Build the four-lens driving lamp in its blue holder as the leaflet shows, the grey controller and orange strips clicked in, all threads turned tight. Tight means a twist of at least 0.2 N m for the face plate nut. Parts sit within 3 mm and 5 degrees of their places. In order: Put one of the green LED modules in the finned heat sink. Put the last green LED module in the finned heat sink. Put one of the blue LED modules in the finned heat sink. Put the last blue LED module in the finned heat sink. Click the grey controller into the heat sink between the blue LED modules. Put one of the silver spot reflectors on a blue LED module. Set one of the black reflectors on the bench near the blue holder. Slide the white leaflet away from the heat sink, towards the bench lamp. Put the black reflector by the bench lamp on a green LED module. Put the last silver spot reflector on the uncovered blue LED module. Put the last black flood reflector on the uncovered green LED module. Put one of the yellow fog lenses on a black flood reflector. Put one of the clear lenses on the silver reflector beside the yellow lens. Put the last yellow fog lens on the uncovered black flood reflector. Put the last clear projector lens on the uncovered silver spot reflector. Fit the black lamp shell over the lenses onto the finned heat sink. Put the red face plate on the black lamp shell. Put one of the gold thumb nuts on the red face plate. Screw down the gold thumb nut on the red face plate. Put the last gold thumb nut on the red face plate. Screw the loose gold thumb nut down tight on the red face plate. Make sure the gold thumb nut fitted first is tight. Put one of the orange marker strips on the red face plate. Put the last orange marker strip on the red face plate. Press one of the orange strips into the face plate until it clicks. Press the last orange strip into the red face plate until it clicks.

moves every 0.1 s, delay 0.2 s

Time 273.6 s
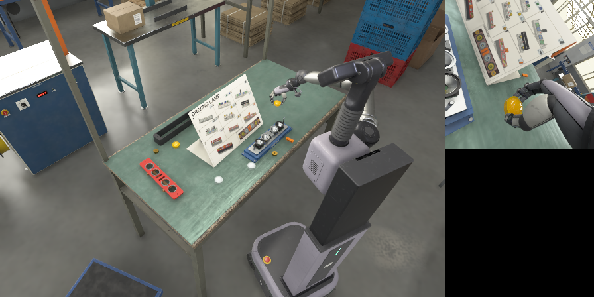C548 R578753563500600501405500531032t512516604i521560605m505561605r492536547e658690515

R500500459499519500500e502470488
R501501461499519500500e500477490
R501505463499518500500e500486494
R501514470500515500500
R500522479500511501500
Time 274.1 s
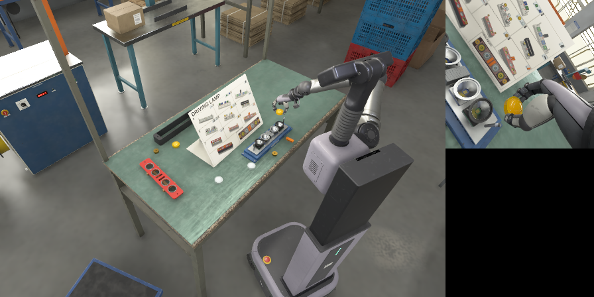C548 R579753545500600500416499555032t512516604i521560605m505561605r492536547e662677509

R499523488
R499518494499503501500
hold
R499504498
hold
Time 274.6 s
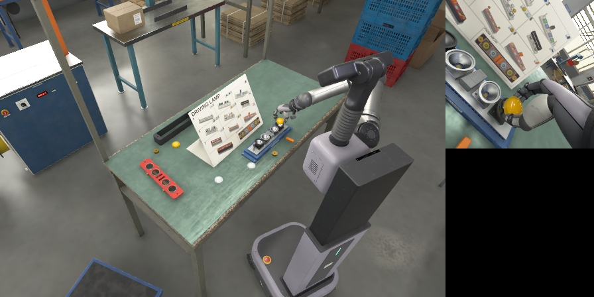C548 R579761536499600500426499567032t512516604i521560605m505561605r492536547e661679511

Rt503526492i497486496m500487496
hold
hold
hold
hold
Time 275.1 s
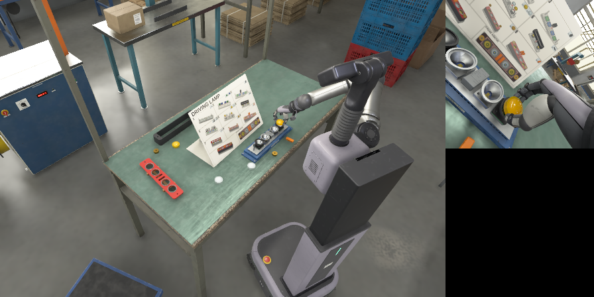C548 R579762536499600499426499567032t512516604i520560605m505561605r492536547e661680511

hold
R500501500
R500503500
R500505500499500500500
R499505500
R499504499
R499502499
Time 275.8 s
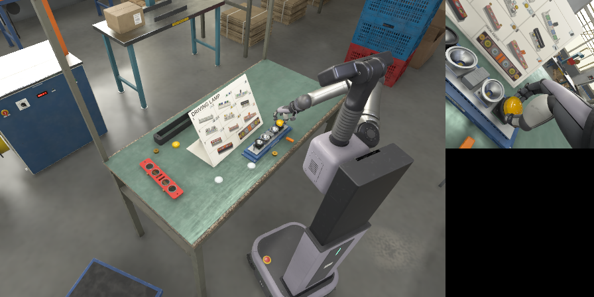C548 R579763536499600499426500567032t513516604i519560605m505561605r492536547e661680511

hold
hold
Rt501516497i499491498m501492498
Rt500503500i500498500m500499500
Rt500499500i500501500m500501500
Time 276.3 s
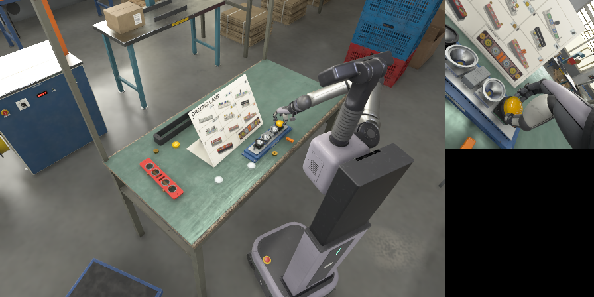C548 R579764536498600499426500567032t513516604i519560605m505561605r492536547e661681512

Rt500498500i500503500m500503500
Rt500497500i500504500m500504500
Rt500495500i500506500m500507501r500499501
Rt500494500i500507500m500509501r500499504
Rt500496500i500505500m500505500r500498505
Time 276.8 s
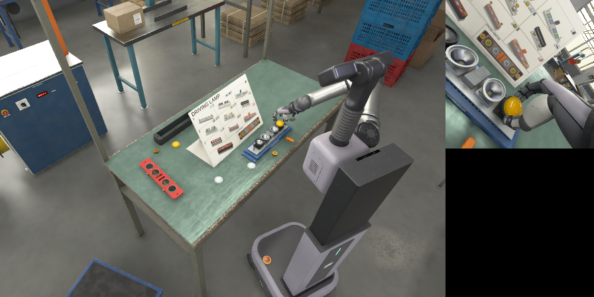C548 R579764536498600499426500567039t512512605i520564605m505564605r492536547e661681512

Rt500499500r500499505
Rr500499504
Rr500500503
Rm501500500
hold
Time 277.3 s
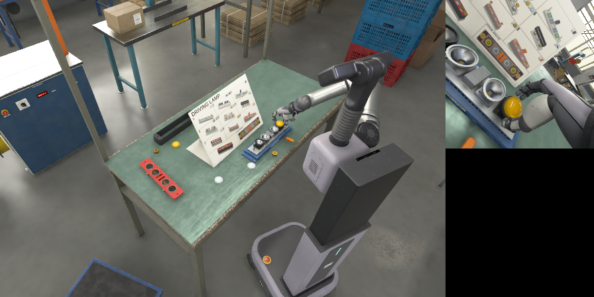C548 R579764536499600498426500567049t512508605i520570605m505571605r492534554e661681512

hold
R499493499
R499485498501500500500
R495472493502499499500
R490464485502497499500t500498500i500502500m500502500
R480469470501493499500
R471480456501489499500
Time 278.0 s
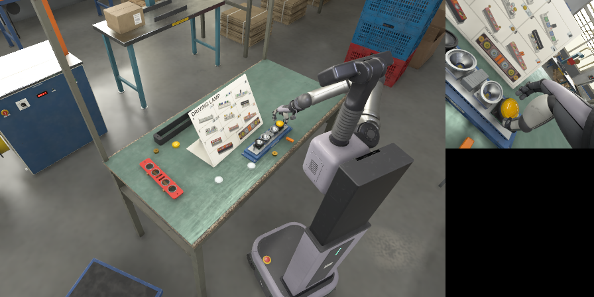C548 R579760536499600499426499567049t512508605i520570605m506571605r492534555e661678510

R465492447500487499500
R463497444500486499500
R462500444500486500500
R463500444500486500500
R462500444500487500500
